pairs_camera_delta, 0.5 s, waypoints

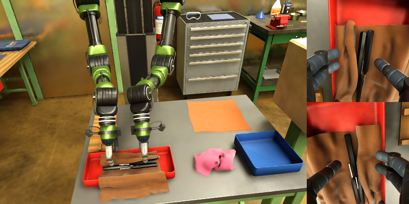R -159 209 883, 4 85 53, -4 -53 85, 55, tips 0 -36 145, 12 37 147, -12 36 147. L -34 200 891, 4 85 53, 9 52 -85, 57, tips 0 36 145, 12 -37 147, -12 -38 147. Base. Camera 1560, -4 -84 -54

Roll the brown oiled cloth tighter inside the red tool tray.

R: position x=+3 y=+9 z=-6 rotation rx=-2.7 ry=+0.5 rz=+0.4 grip=-11 thumb thumb_x=+0 thumb_y=+5 thumb_z=+0 index index_x=+0 index_y=-7 index_z=+0 middle middle_x=+0 middle_y=-5 middle_z=+0 | L: position x=+3 y=+9 z=-5 rotation rx=-2.8 ry=+0.2 rz=-0.2 grip=-14 thumb thumb_x=+0 thumb_y=-9 thumb_z=-1 index index_x=+0 index_y=+8 index_z=+0 middle middle_x=+0 middle_y=+8 middle_z=+0 | base forward=+0 left=+0 turn_left=+0.0
